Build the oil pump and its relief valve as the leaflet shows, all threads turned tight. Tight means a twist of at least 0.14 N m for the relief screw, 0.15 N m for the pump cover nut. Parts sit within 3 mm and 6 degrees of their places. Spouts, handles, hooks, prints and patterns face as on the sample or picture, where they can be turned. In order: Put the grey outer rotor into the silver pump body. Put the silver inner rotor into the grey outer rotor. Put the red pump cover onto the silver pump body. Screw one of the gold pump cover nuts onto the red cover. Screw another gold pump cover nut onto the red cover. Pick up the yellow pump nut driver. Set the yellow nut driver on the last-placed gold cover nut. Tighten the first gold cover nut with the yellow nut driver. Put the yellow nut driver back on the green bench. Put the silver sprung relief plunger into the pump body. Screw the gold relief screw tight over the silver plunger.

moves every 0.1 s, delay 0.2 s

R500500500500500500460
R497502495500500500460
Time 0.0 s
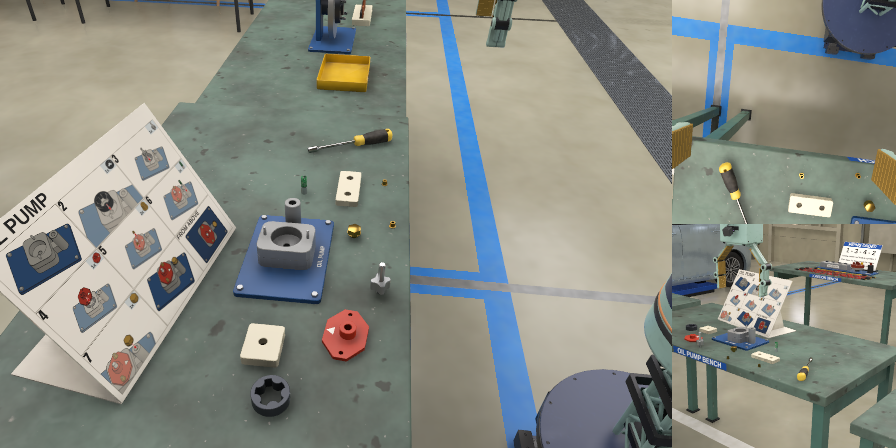C540 R580588513500600500488500401176e645428449

R493504488500500500460
R486508477500501500460
R478512465500501500460
R472515457500502500460
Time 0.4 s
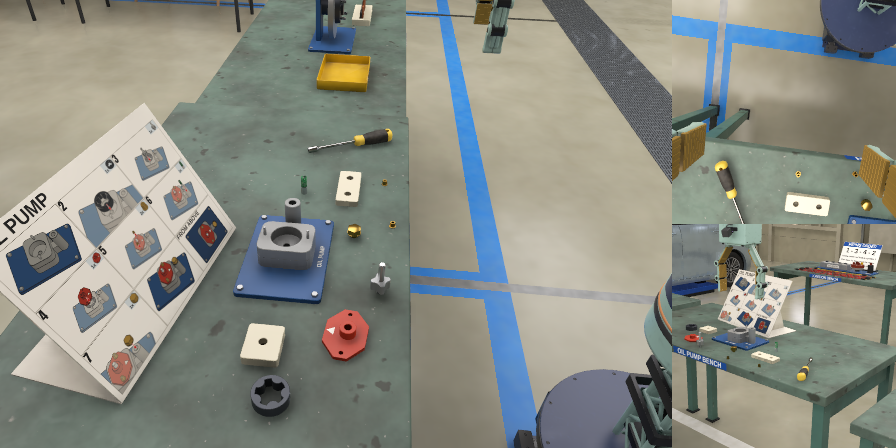C540 R578589509500600500488500401149e644428448

R471517453500503500460
R470518452499504501463
R469518450498505502500
R469518451498505502500
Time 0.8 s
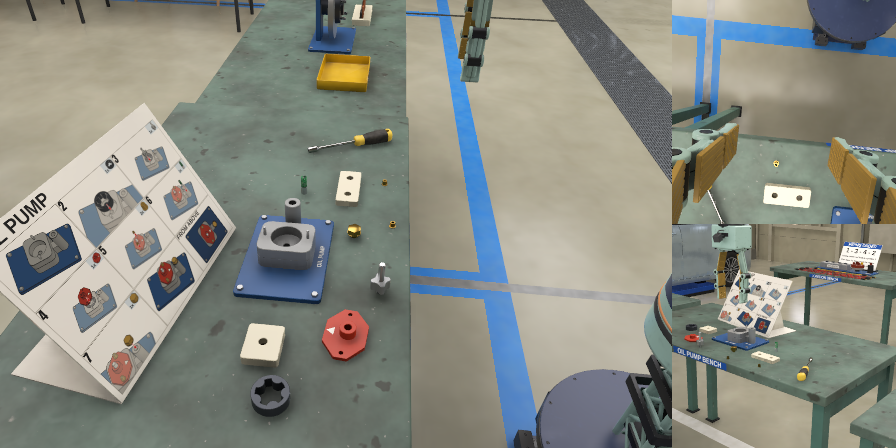C540 R566596490501600502484502401091e636429443

R470517450498505501500
R469518451498505501500
R469518451498505502500
R470518451498505502500
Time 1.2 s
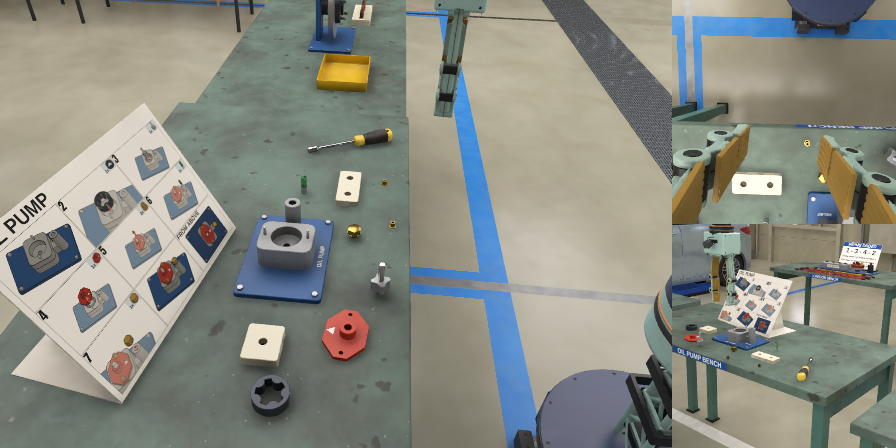C540 R551604469502600502476502403076e625432436

R470518451498504502500
R469518451497504502500
R468518451497505502500
R469518451498505501500
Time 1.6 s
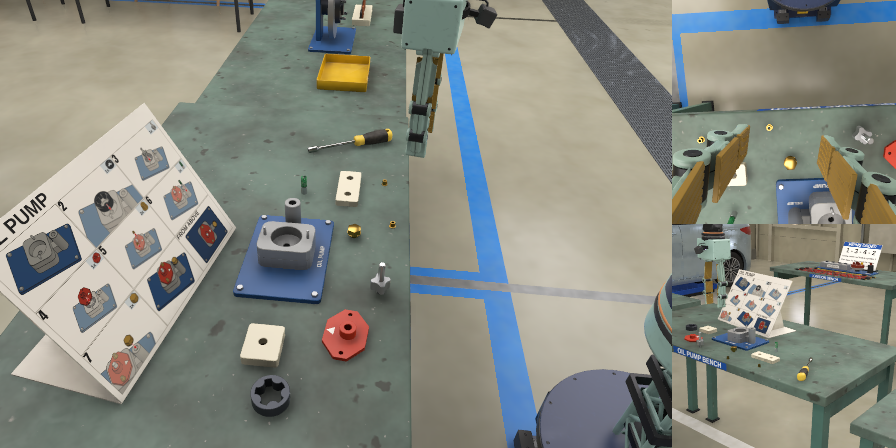C540 R538612447501600502469502405076e612436427

R469518450498505501500
R469518451498505502500
R469517452498505502500
R469518450498505502500
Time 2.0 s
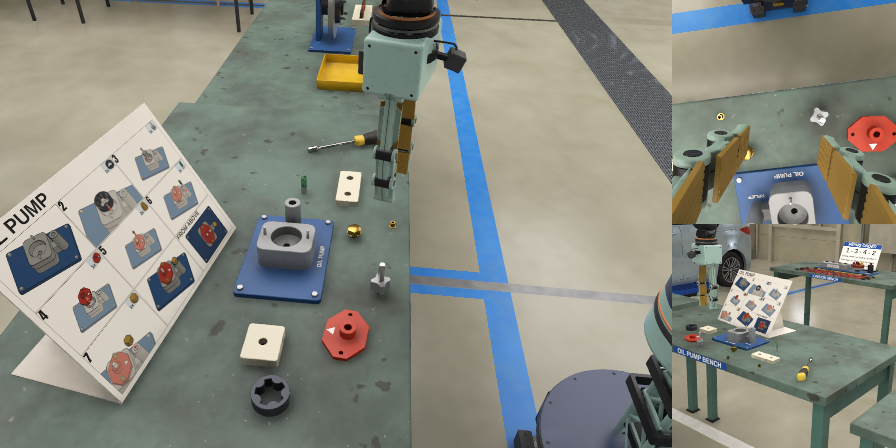C540 R524620426502600502461502408076e599443417

R468518450498505502500
R468518451498505502500
R468518451498505502500
R469518451498505502500
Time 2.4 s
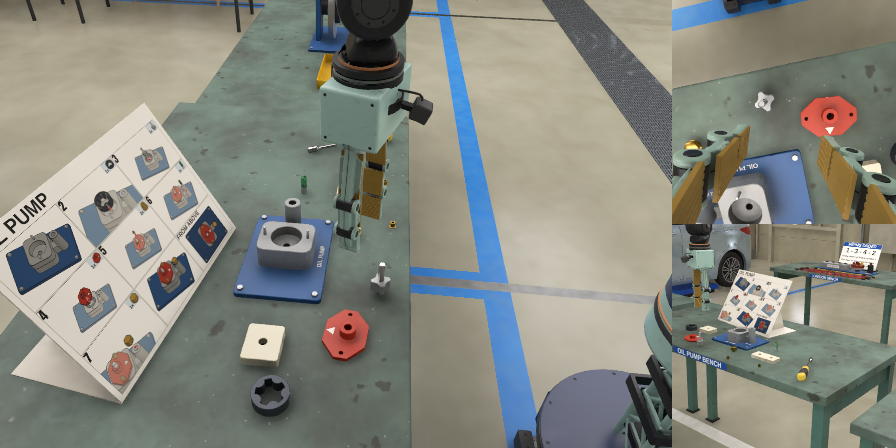C540 R510627404501600502454502411076e586452406

R469518451498505502500
R468518451498505502500
R468519451498505502500
R469520452498504502500
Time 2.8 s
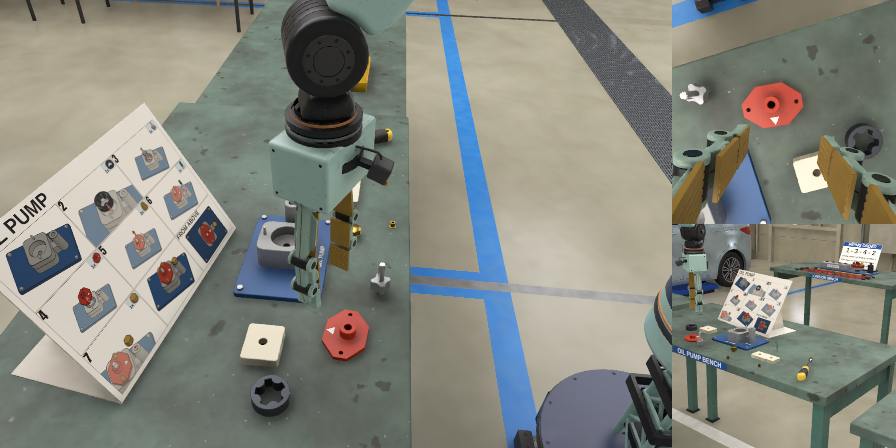C540 R496635383501600501447502415076e575462393

R470523454498503502500
R474525460498502502500
R480526470499501502500
R487522482
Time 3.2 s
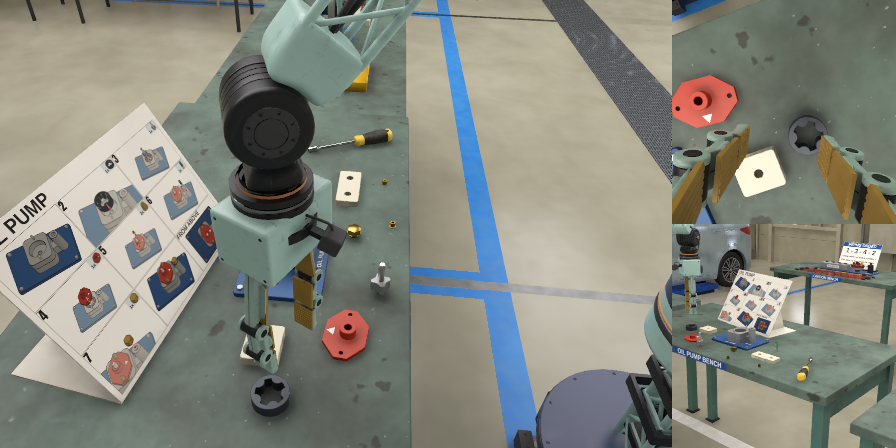C540 R483645362502600501443502418076e565476380

R493518491
R497511497
R499505500
hold
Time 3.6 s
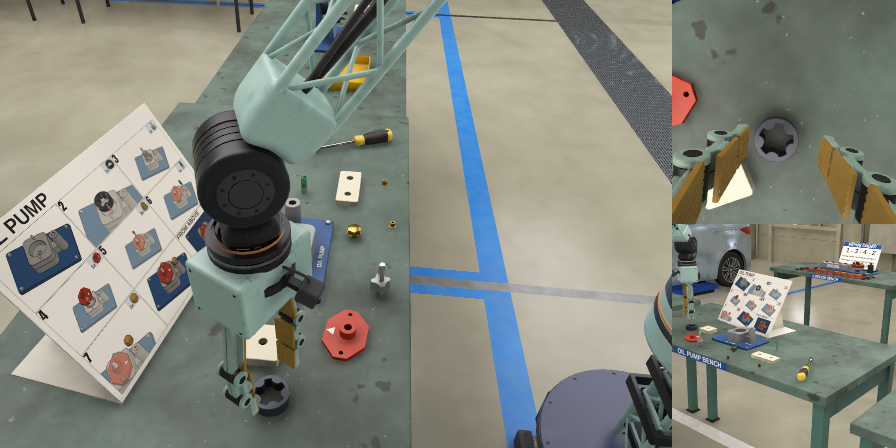C540 R478653355501600501442502419076e559486374

hold
R500500501499501500500
R500503503499503500500
R499506505500506500500
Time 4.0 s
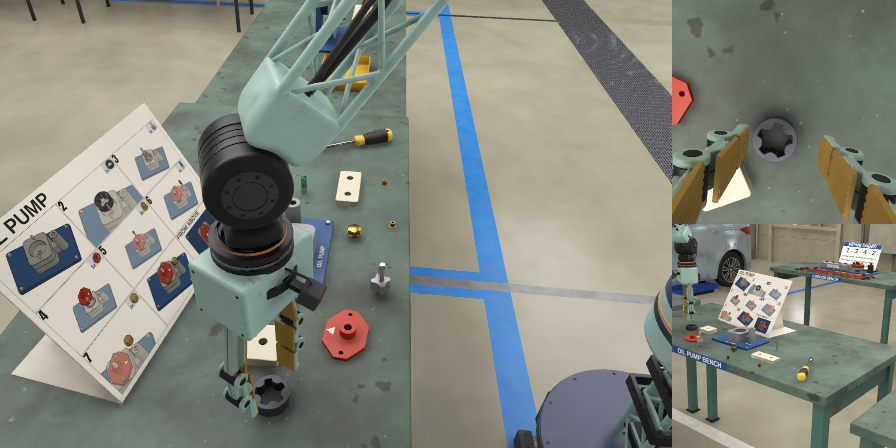C540 R478654355500600500442500419076e558486374

R499511507500513500500
R499515508500518500500
R499517506500517500500
R499516502500512500500
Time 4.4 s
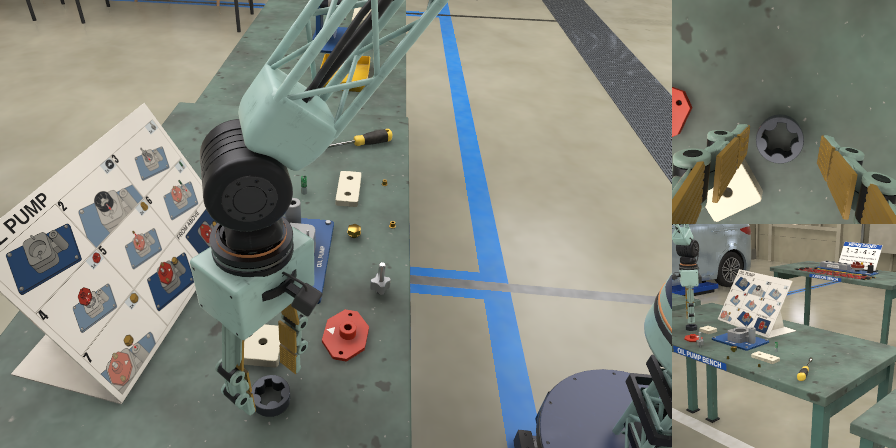C540 R478658358500600500431500428076e557487375

R500512500500506501500
R500508500
R500504500
hold
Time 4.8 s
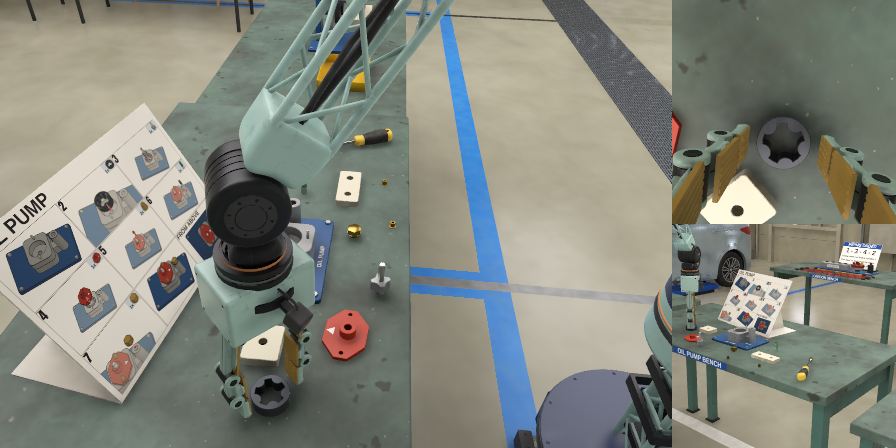C540 R477664359500600500420500440076e554491376

hold
hold
R501499500
R502498499
hold
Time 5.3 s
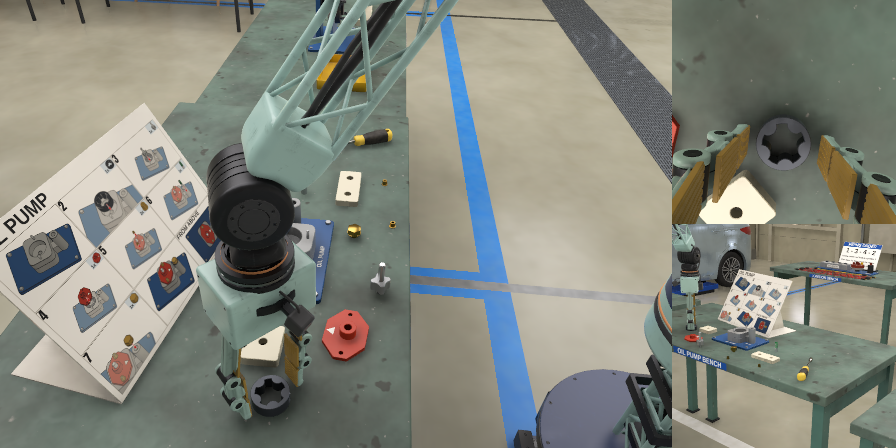C540 R477665359500600500420499439076e554492376

R500500500500500499500
hold
hold
R500500500500500500460
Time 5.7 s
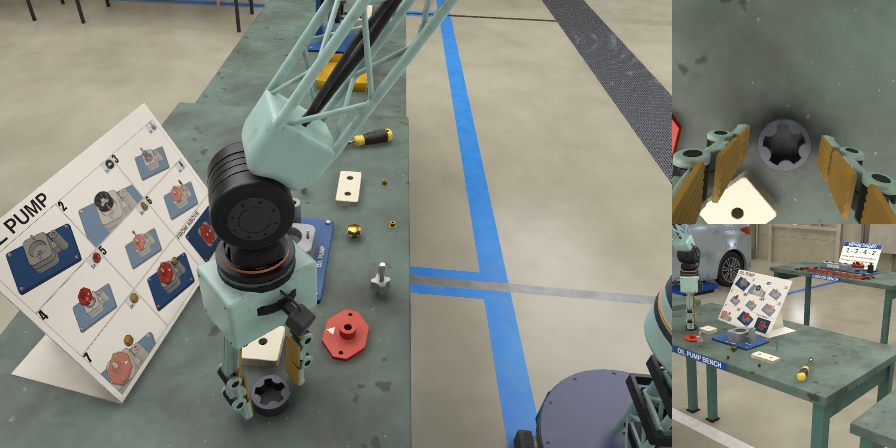C540 R478664358500600500420500439076e554491376

R500500500500500500460
R500500500500500500460
R500500500500500500460
R500500500500500500460
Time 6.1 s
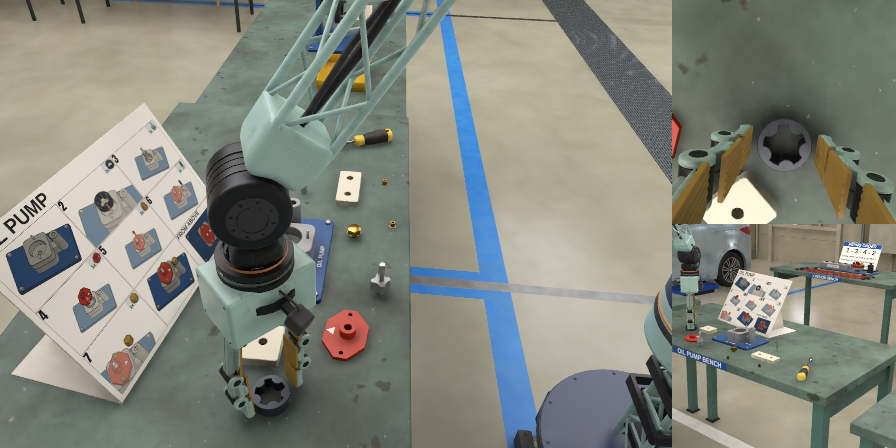C540 R478664359500600500420500439070e554492376

R500500500500500501490
R500498500500500501490
R500492500500500500490
R500484503
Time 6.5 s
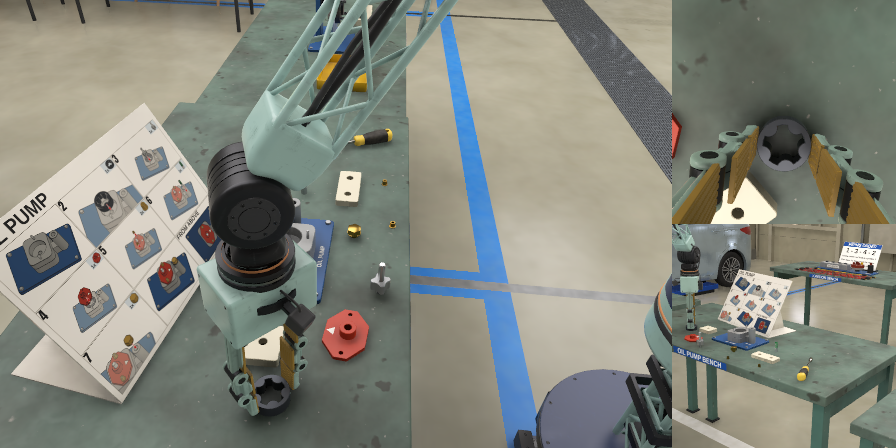C540 R478664359500600500420500439057e554491376

R500475515500499500500
R500470529500498500500
R500472543499496499500
R500480552500494499500
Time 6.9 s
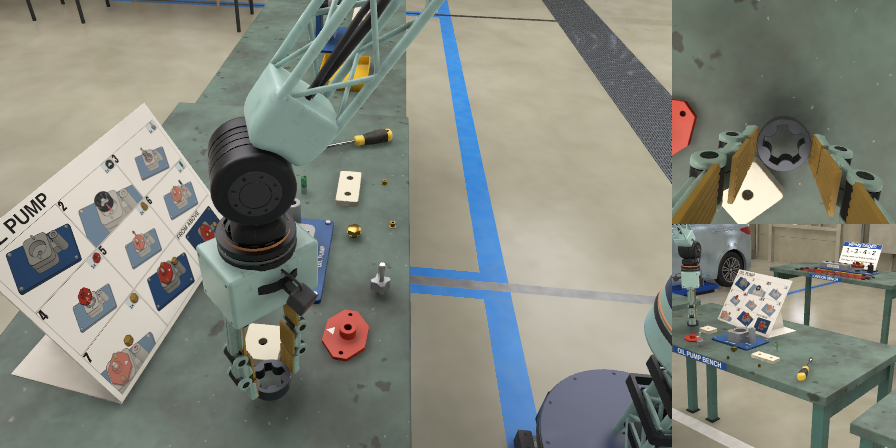C540 R478656363499600500421499438057e557487378

R500488557501494499500
R500490558501494499500
R499492558501494500500
R500493557501493500500
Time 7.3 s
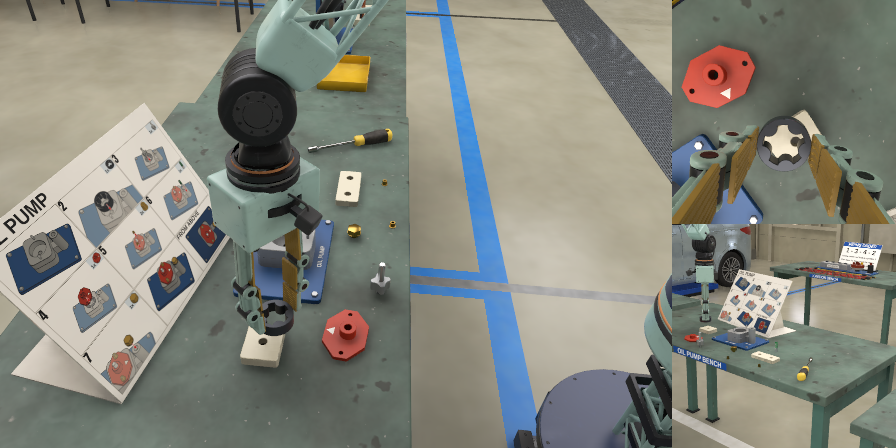C540 R478648386500600499427499432057e560479392

R500493557502493500500
R500493557502494500500
R500494556502494500500
R500497553501494500500
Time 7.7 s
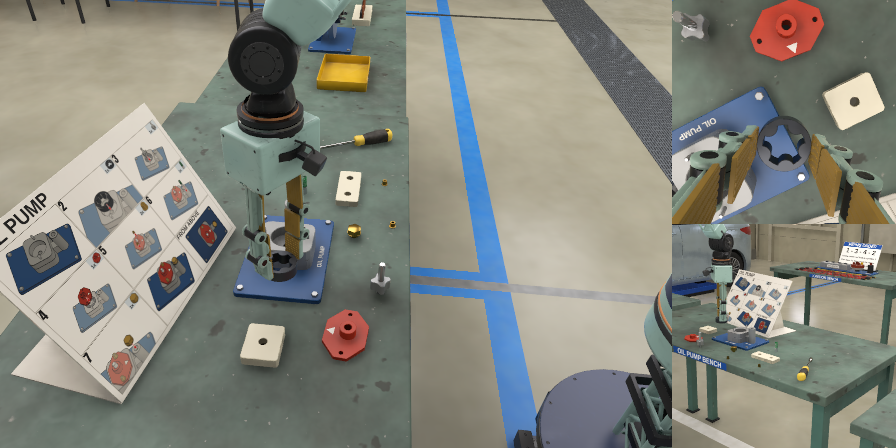C540 R479645411500600499434499425057e561477408

R500501544
R500506534502499500500
R500509519502499500500
R500510507
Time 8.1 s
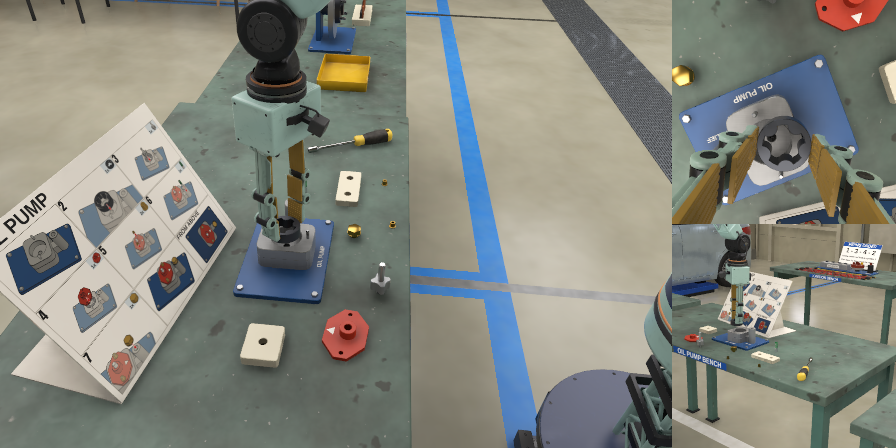C540 R479645433500600498440498420057e562477422

R500507500
hold
hold
hold
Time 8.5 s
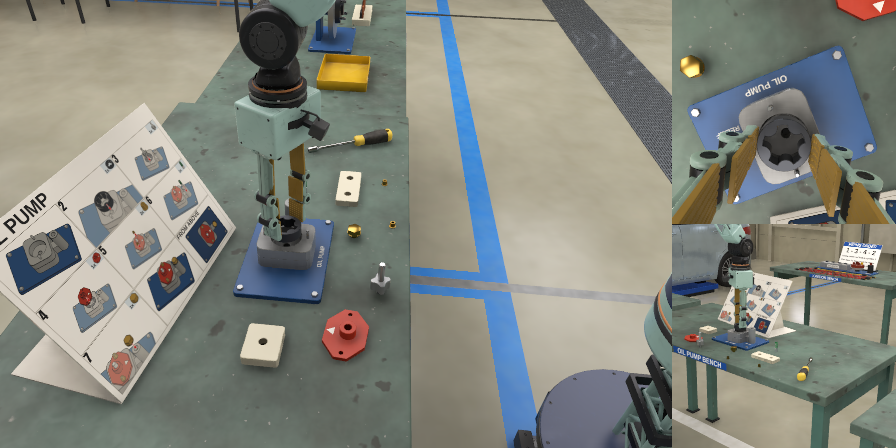C540 R479649436500600500440500420057e561479425

hold
R499501501
R499503501
hold
hold
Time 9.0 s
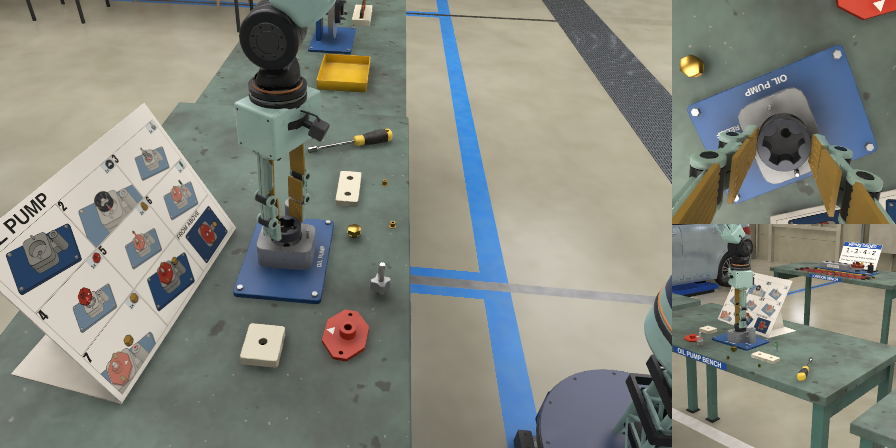C540 R479649436500600500440500420057e561480425

hold
R501500500
hold
R501500500
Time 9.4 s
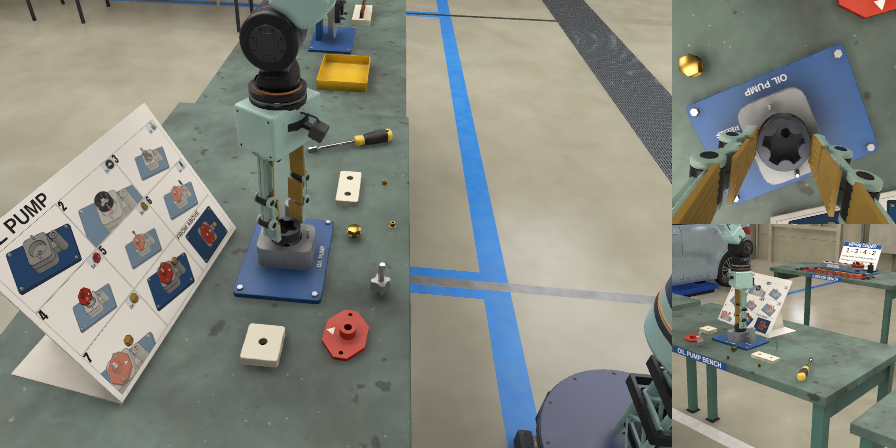C540 R479649436500600500440500420057e560480425

hold
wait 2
R500500499
R500501499
R500501500
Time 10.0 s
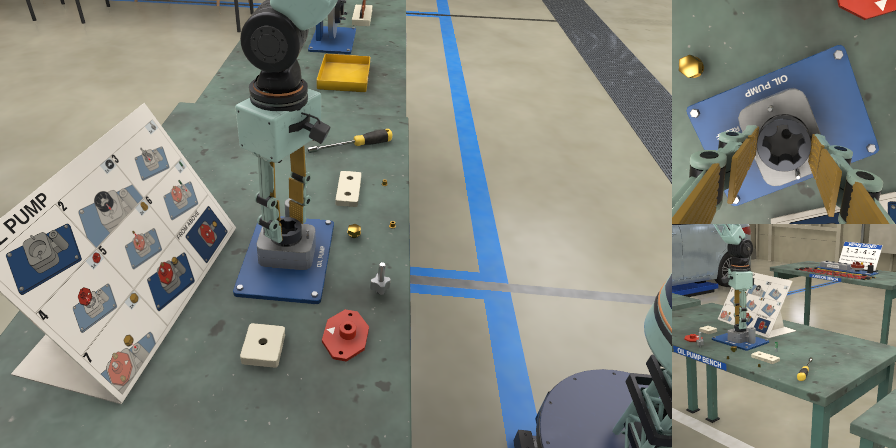C540 R479650436500600500440500420057e560480425

hold
R500500500
hold
hold
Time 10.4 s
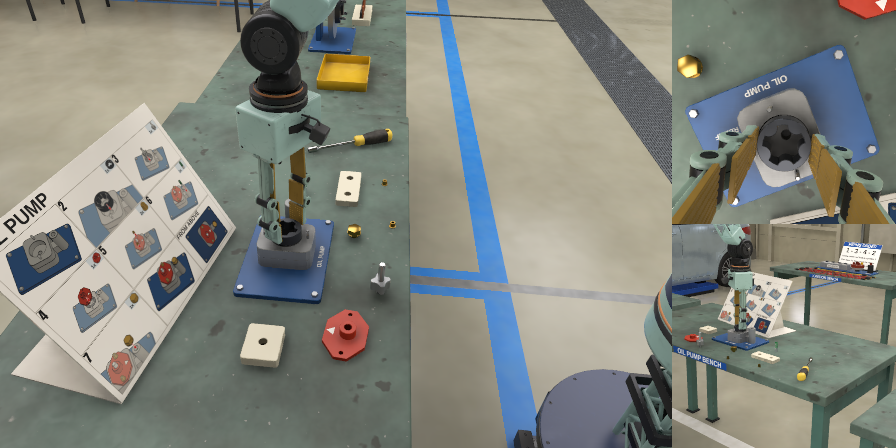C540 R479650436500600500440500420057e560480425

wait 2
R499501500
R499503500
R500504500
R500504500
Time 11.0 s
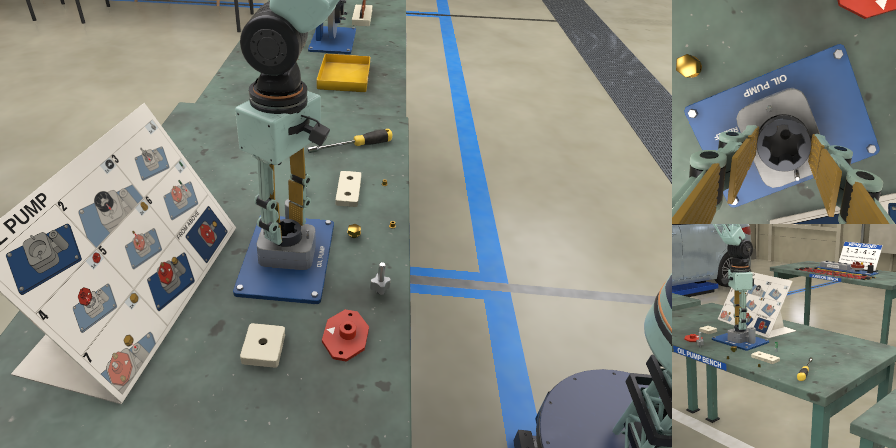C540 R479651436500600500440500420057e560481425

R500506500
R500505500
hold
R500500500
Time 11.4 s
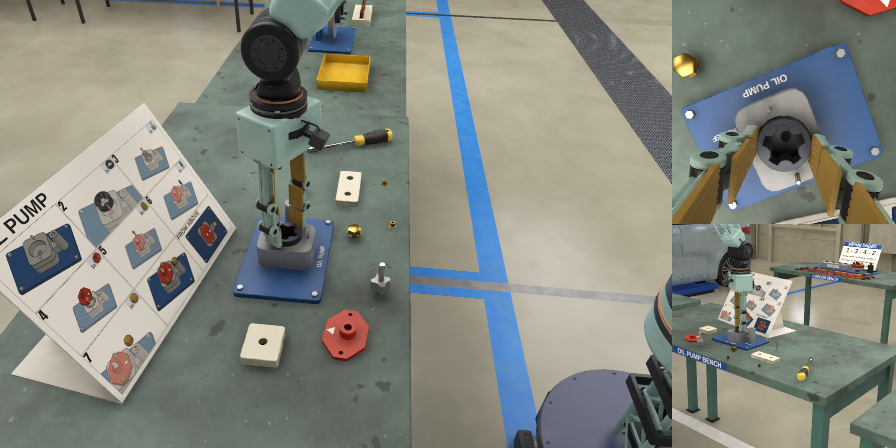C540 R479653436500600500440500420057e559482425

hold
hold
R500500500500500500510
R500500500500500500509
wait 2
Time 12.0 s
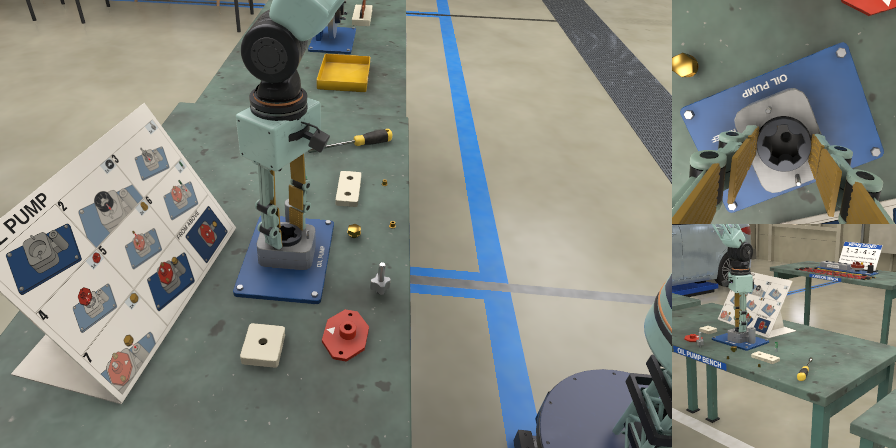C540 R479654436500600500440500420057e558482425

hold
hold
R501496499
R503488498
R514481493
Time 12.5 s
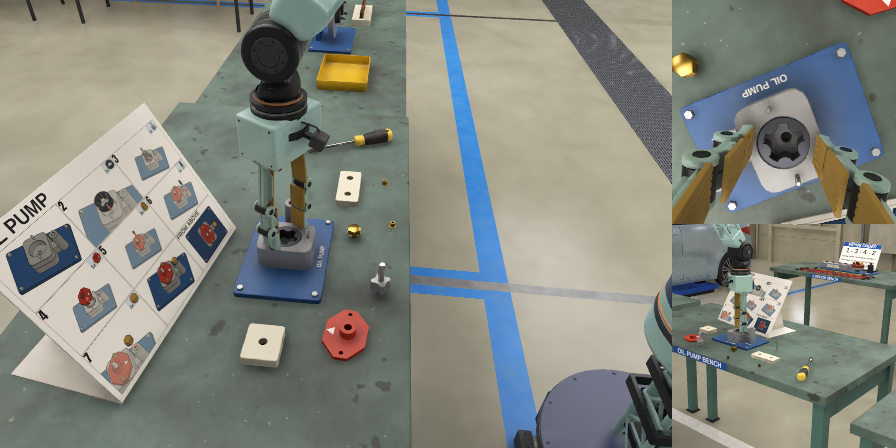C540 R479653436500600500440500420066e558482425

R530477485
R543478477
R551483473
R554489471
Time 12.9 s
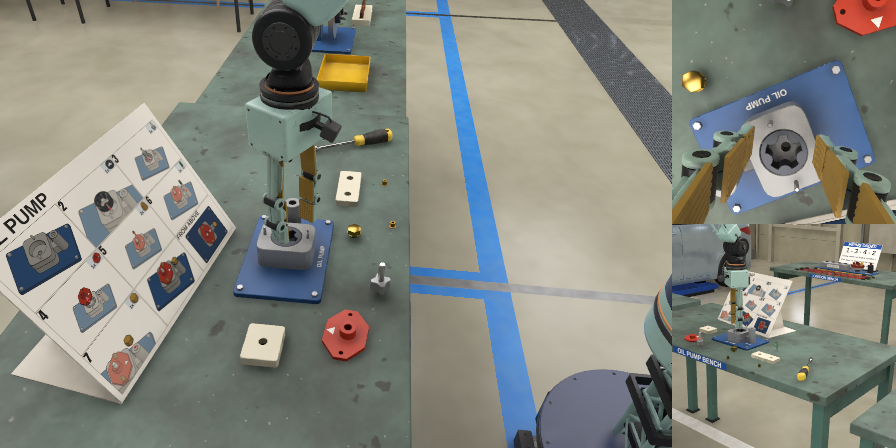C540 R486646433499600500440499420066e565474422

R554492471
R550496473
R542500478
R531505484
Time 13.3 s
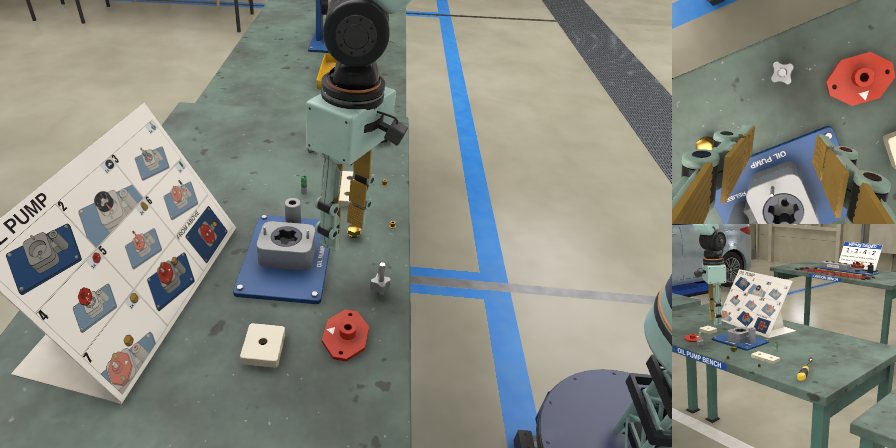C540 R506641422498600500440499420066e578459414

R518508491
R507508496
R503505499
hold
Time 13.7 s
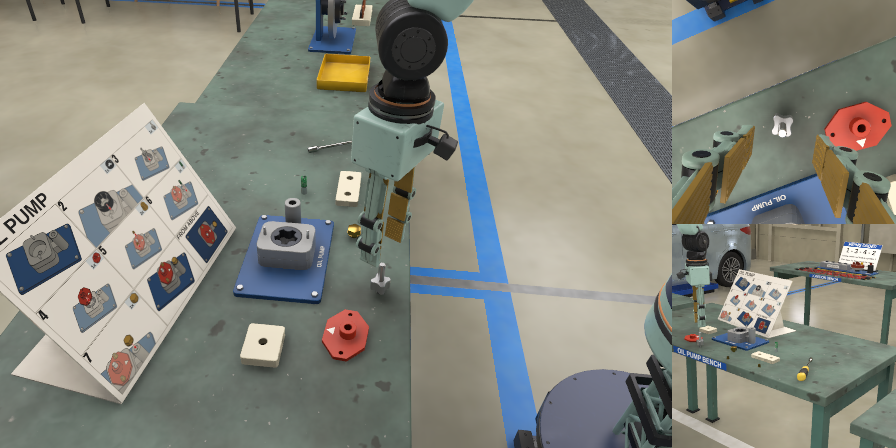C540 R522641413498600501440499420066e583455410

hold
hold
R499504501500500500470
R498509502
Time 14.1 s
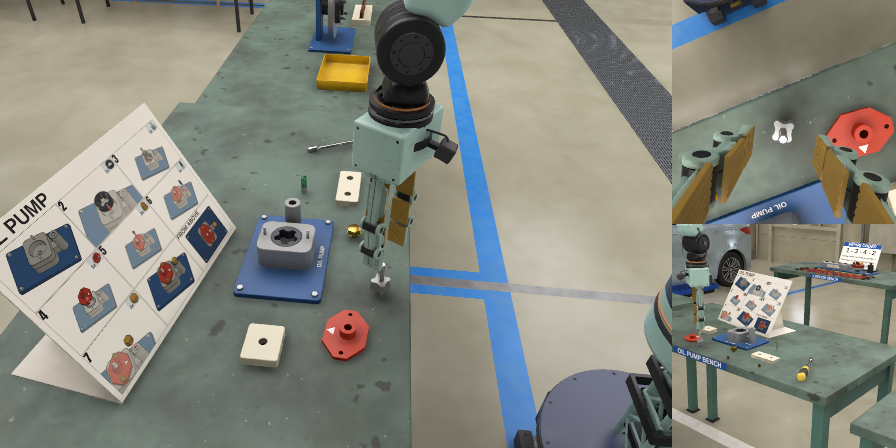C540 R523643412500600500440500420066e581456410

R498517501
R500522500
R500523500
R500519500
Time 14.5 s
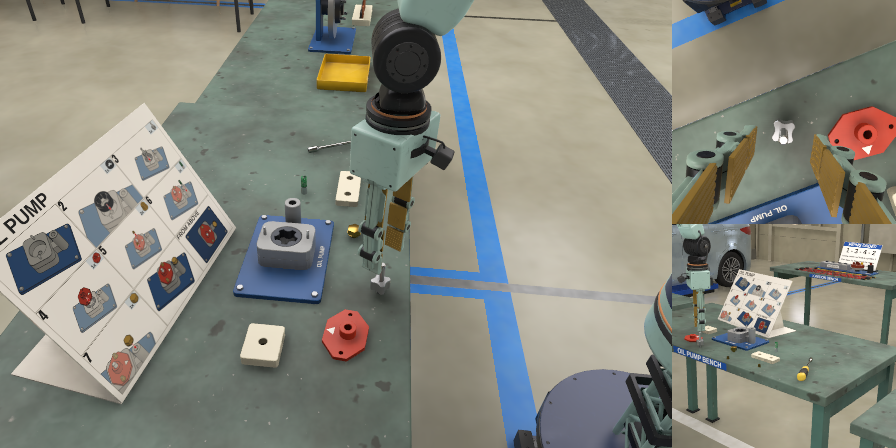C540 R523647413500600500440500420055e578459410

R500513500500500500500
R500508500
R500504500
hold
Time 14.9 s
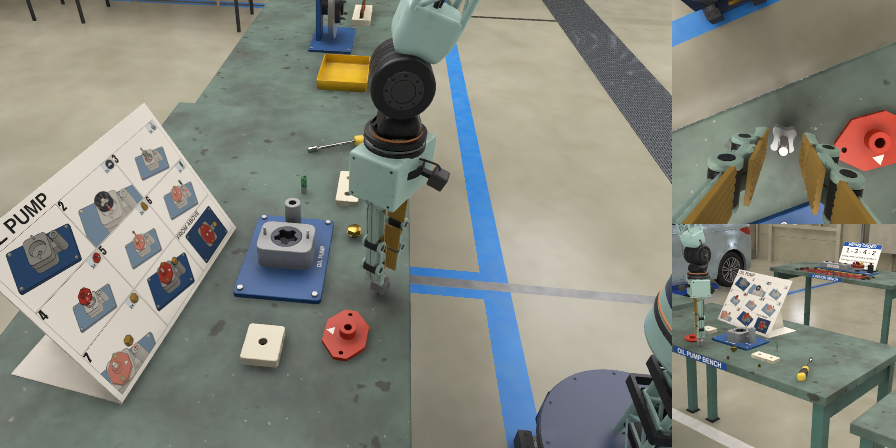C540 R523656413500600500440500420036e572464411

hold
hold
R500500500500500500464
hold
hold
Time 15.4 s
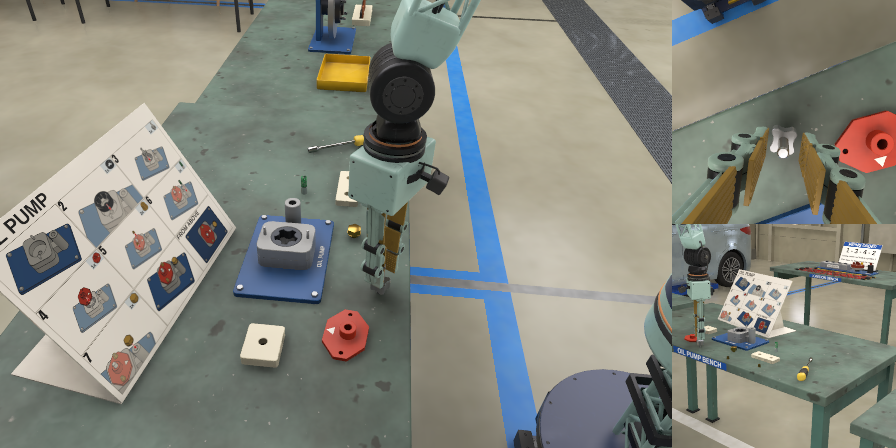C540 R523657413500600500440500420036e572465411

hold
hold
hold
R500496501
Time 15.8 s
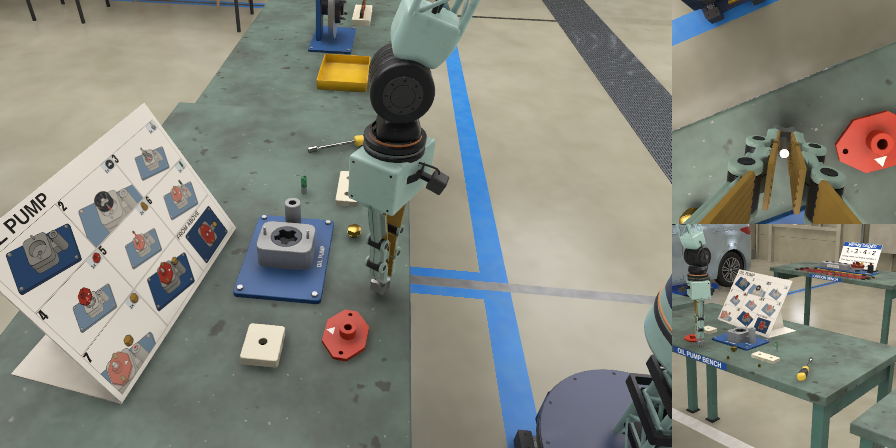C540 R523657413500600500440500420011e572465411

R498489501
R492480504500501500500
R482472509500502500500
R471469515500504500500
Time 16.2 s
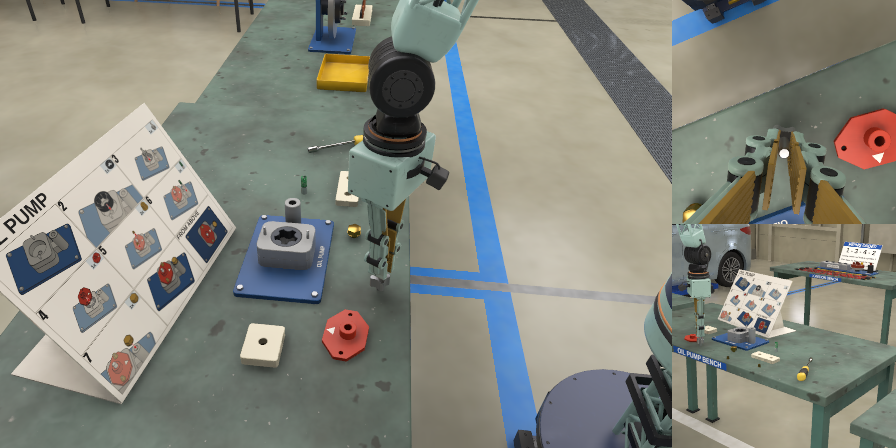C540 R522654413500600500440500420011e573464411

R463468518500507500500
R459469520500508500500
R457471522501508501500
R456475523501508502500
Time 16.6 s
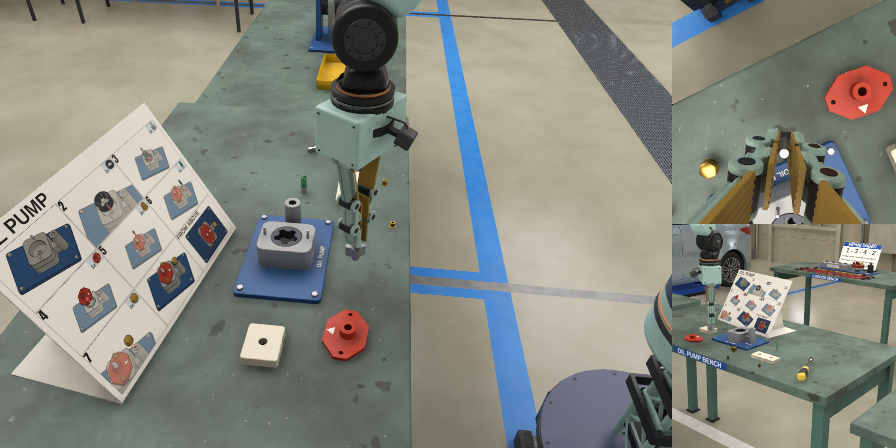C540 R509640420501600499434500425011e577460414

R454479522501508502500
R456492522501508502500
R462513519501507502500
R472527514501504502500
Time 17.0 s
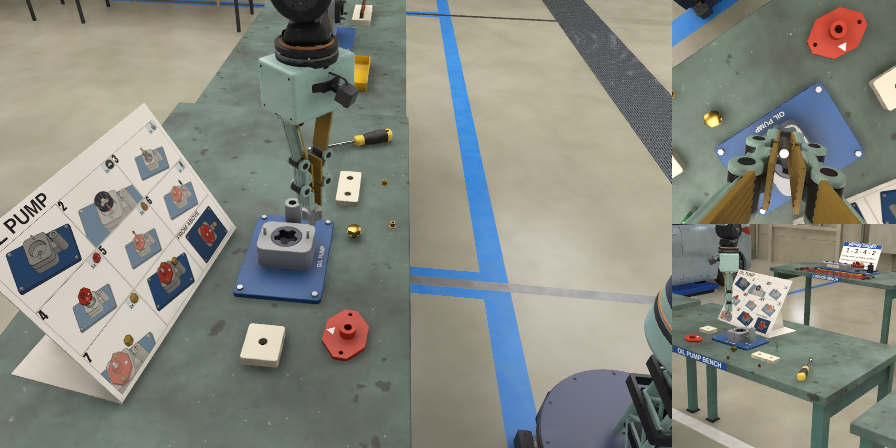C540 R489629430502600499425501434011e574463419

R485532507501502502500
R496527502
R500519500
R501510500
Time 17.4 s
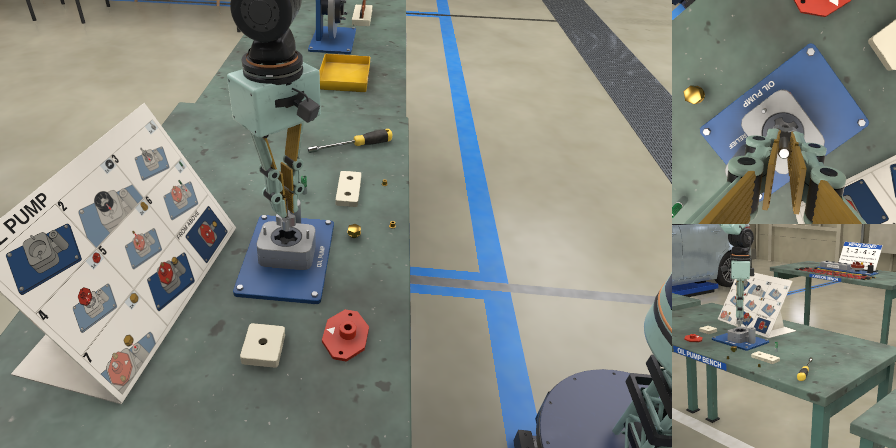C540 R479638436502600499421502438011e564475423

R501505500
hold
hold
hold
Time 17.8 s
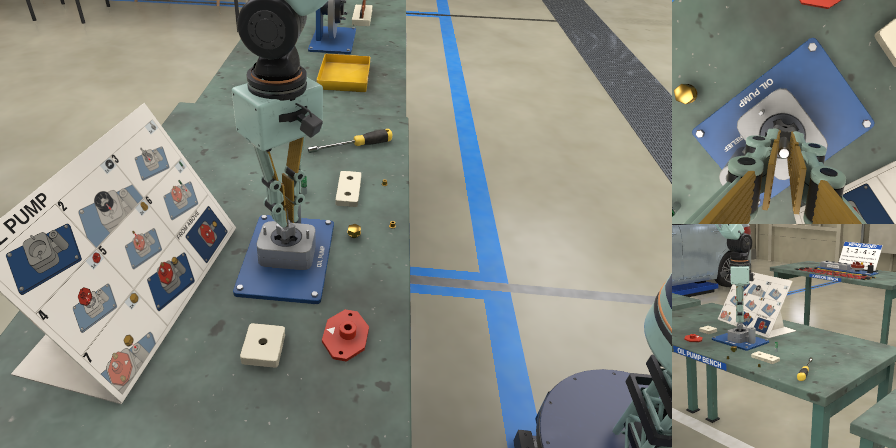C540 R479644436500600500421500438011e562477424

R500501500
R500503499
R500504499
hold
hold
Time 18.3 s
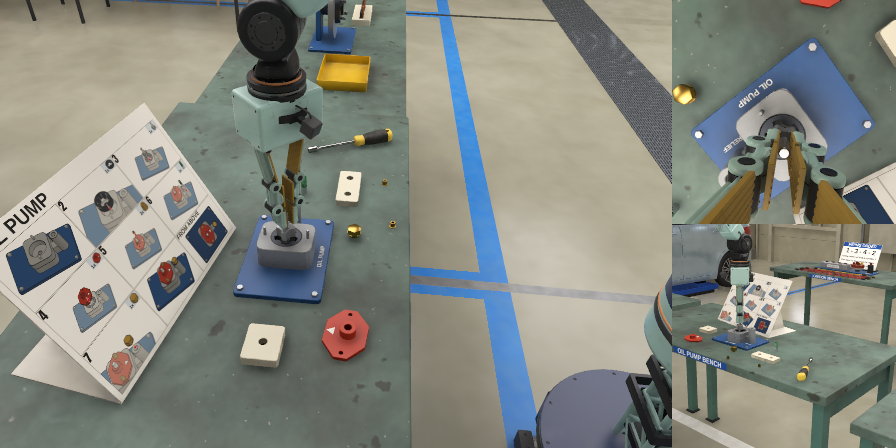C540 R479645435500600500421500438011e562477424

hold
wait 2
R500501500
R500503500
R500505500
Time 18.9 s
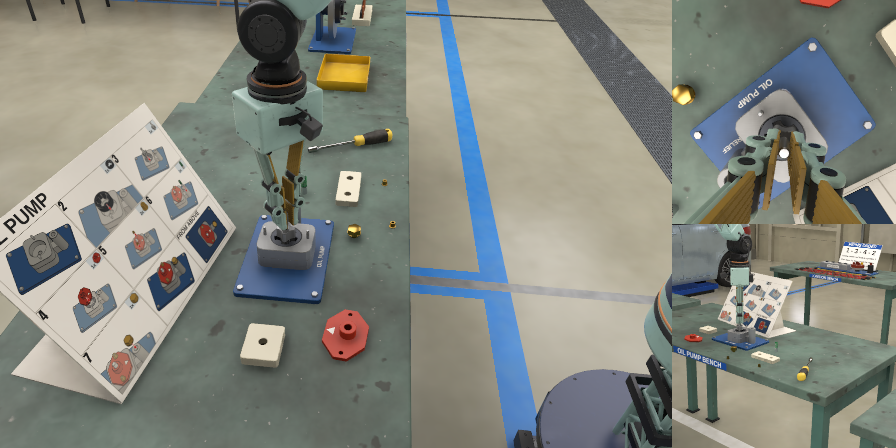C540 R479646435500600500421500438011e562478424

R500505500
R500505500
R500505500
R500505500
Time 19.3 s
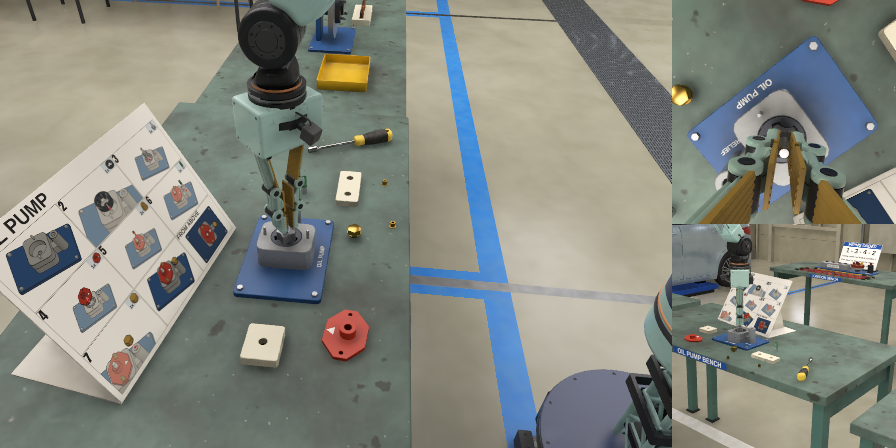C540 R479648435500600500421500438011e561479424

R500504500
R500504500
R500505500
R500504500
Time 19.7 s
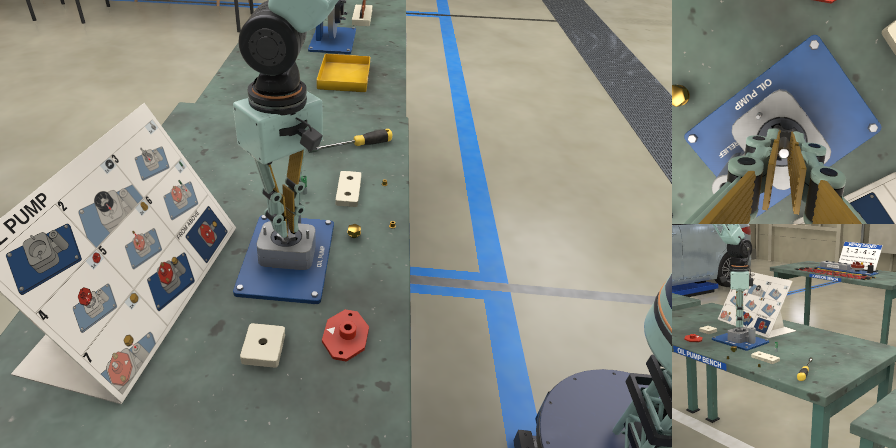C540 R479650435500600500421501438011e560480424

hold
R500500500
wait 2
R500500500500500500539
hold
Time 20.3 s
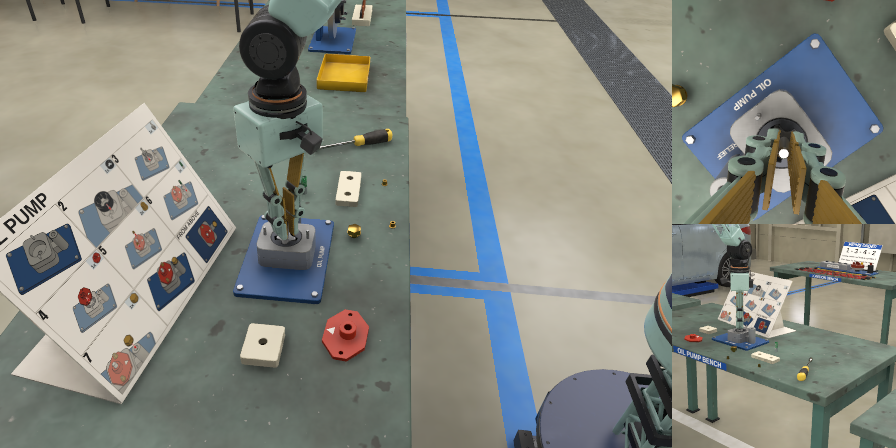C540 R479651435500600500421500438011e559481424

hold
hold
hold
hold
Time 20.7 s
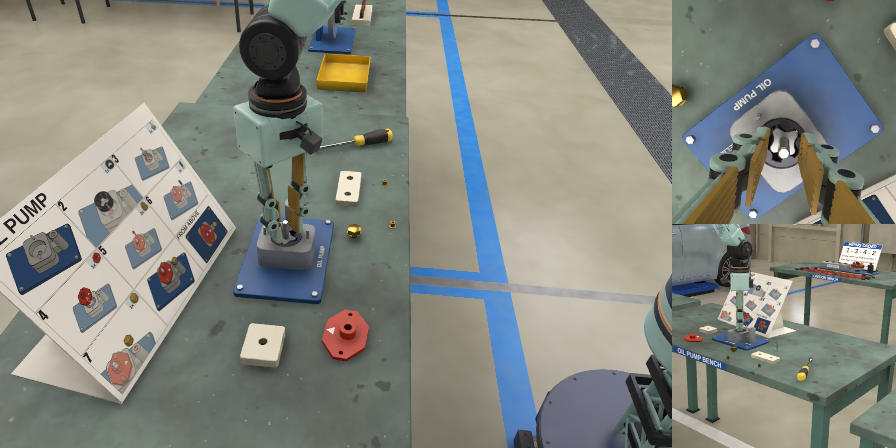C540 R479651435500600500421500438041e559481424

R500496500
R501489499
R506483490500497500500
R514480476500491500500
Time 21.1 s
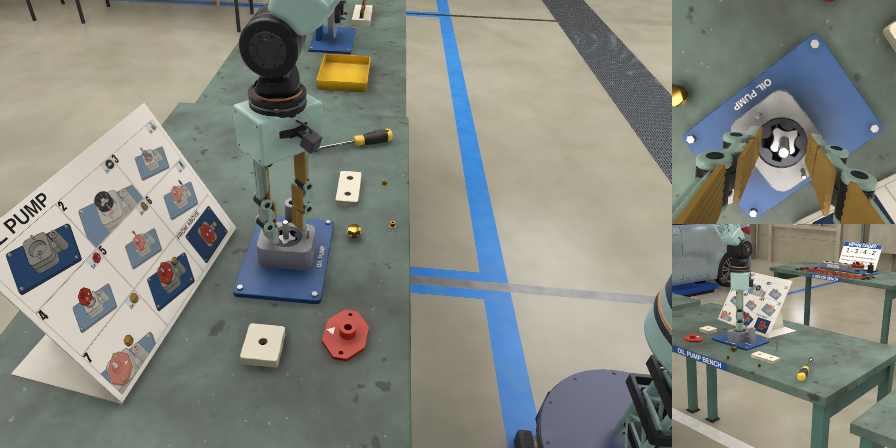C540 R479650435500600500421500438050e559481424

R523483462500482500500
R528492454500475500500
R530501451500471499500
R531506450500469499500
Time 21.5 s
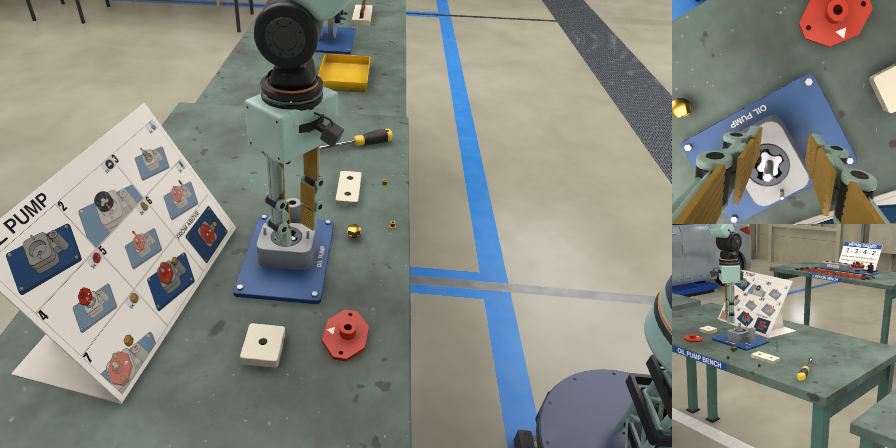C540 R487643423499600500435500424050e565472418

R530509451499469499500
R529511452499470498500
R525514459499475498500
R520517467499483499500
